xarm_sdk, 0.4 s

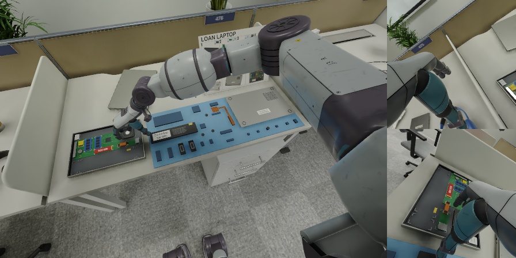R 609 144 802, -8 0 -100, 13 99 -1, 79, tips 22 -12 152, 22 121 154, 8 55 93. L 642 581 1021, 0 0 -100, -100 0 0, 119, tips 21 13 152, 30 -130 154, 6 -130 154. Base. Head -17 58. Camera 180 -18 1434, 51 -15 -85, -29 -96 0
right.set_servo_cartesian([609.2, 143.8, 802.0, -179.7, -4.5, 172.3])
right.set_gripper_position(565)
right.move_thumb(21.6, -11.6, 152.3)
right.move_index(21.8, 121.1, 154.3)
right.move_middle(8.4, 54.6, 93.2)
left.set_servo_cartesian([641.6, 580.8, 1020.6, -180.0, -0.1, -90.0])
left.set_gripper_position(850)
left.move_thumb(21.4, 13.5, 151.9)
left.move_index(29.9, -129.6, 153.6)
left.move_middle(5.8, -130.1, 154.5)
base.move(0.0, 0.0, 0.0)
head.move(-16.6, 57.8)

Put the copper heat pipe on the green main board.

right.set_servo_cartesian([621.4, 49.4, 800.8, -179.9, -4.8, 156.2])
right.set_gripper_position(406)
right.move_thumb(21.7, 1.4, 153.0)
right.move_index(21.8, 102.7, 152.3)
right.move_middle(8.6, 54.7, 92.7)
left.set_servo_cartesian([641.4, 579.8, 1021.2, -180.0, 0.0, -90.0])
base.move(0.0, -0.1, 0.0)
